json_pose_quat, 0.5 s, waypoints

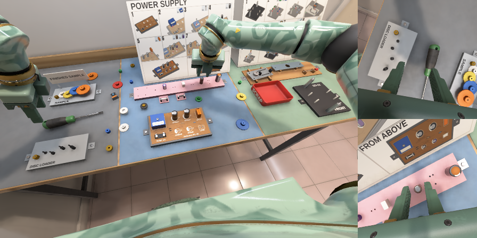R 610 -217 67, 33 -9 -94, -27 -96 0, 27. L 478 331 136, -5 36 -93, 99 14 1, 46. Base. Head -12 58. Camera 165 -15 463, 52 -11 -85, -21 -98 0
{"right": {"position": [0.610, -0.217, 0.067], "rotation": [0.022, 0.975, -0.135, 0.173], "gripper": 0.027}, "left": {"position": [0.478, 0.331, 0.136], "rotation": [0.138, -0.643, -0.743, -0.123], "gripper": 0.046}, "base": [0.000, 0.000, 0.000], "head": [-0.214, 1.008]}

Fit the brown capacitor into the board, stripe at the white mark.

{"right": {"position": [0.610, -0.215, 0.034], "rotation": [0.027, 0.975, -0.134, 0.173]}, "left": {"rotation": [0.137, -0.643, -0.743, -0.123]}}
